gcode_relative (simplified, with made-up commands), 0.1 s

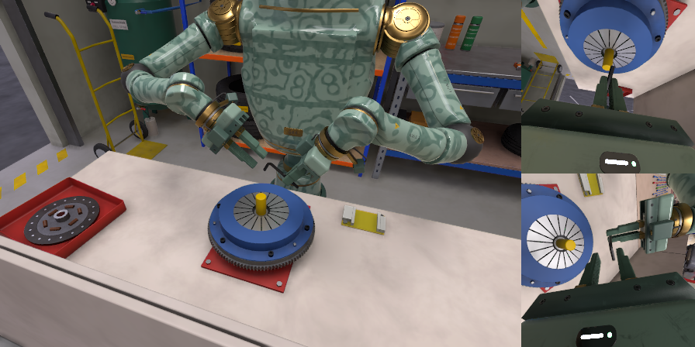R 404 -26 270, 1 78 -62, -1 62 78, 30. L 396 52 224, 0 -61 -80, 100 -2 1, 6. Base. Camera 922 168 642, -75 -27 -60, -33 94 -1

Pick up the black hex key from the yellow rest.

T1 G91 G1 X-0.3 Y9.5 Z-5.2
T2 G91 G1 X0.0 Y0.0 Z0.0 A0.0 B0.0 C0.0 S0.0
